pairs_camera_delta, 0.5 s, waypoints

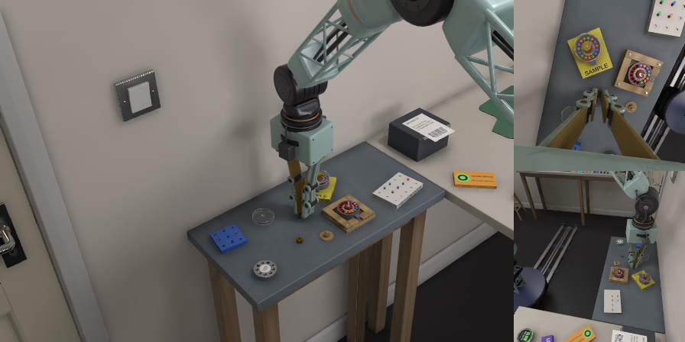R 112 83 1478, 6 80 60, 71 38 -59, 11. Camera 990, -7 -80 -60

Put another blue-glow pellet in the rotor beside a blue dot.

position x=+1 y=+7 z=+5 rotation rx=+0.0 ry=+0.1 rz=+0.0 grip=-11
